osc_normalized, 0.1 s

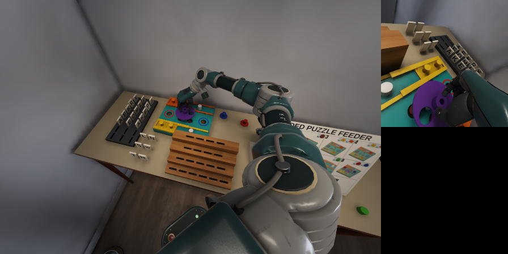R 578 -327 107, 1 0 -100, 46 89 0, 13, tips 15 28 124, 15 68 125, 6 45 63, -10 43 56, -22 41 51. Base. Head -34 54. Camera 114 -47 691, 48 -33 -82, -57 -82 0

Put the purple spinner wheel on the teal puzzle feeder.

[-0.003, -0.005, -0.013, 0.000, 0.000, -0.014, 1.00, 0.000, 0.000, 0.000, 0.000, 0.000, 0.000, 0.000, 0.000, 0.000, 0.000, 0.000, 0.000, 0.000, 0.000, 0.000, 0.000, 0.000, 0.000, 0.000, 0.000]
